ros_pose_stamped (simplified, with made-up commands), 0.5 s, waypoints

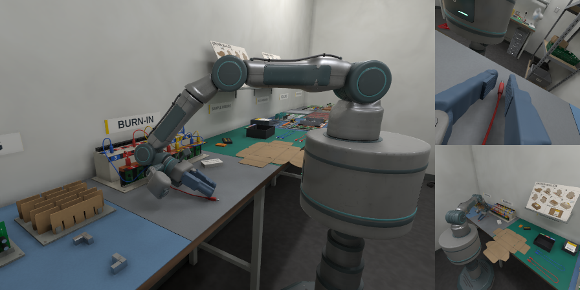R 383 321 834, -90 -18 -40, -23 97 9, 20. Base. Camera -16 880 1177, 53 -80 -27, -83 -55 0
pose: {position: {x: 0.3828, y: 0.3213, z: 0.8342}, orientation: {x: 0.121, y: -0.827, z: 0.028, w: 0.549}}
gripper: {position: 0.0203}
base: {forward: 0.0000, left: 0.0000, turn_left: 0.000}

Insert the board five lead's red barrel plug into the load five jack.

pose: {position: {x: 0.3813, y: 0.3227, z: 0.8142}, orientation: {x: 0.121, y: -0.827, z: 0.028, w: 0.549}}
base: {forward: 0.0001, left: 0.0001, turn_left: 0.000}
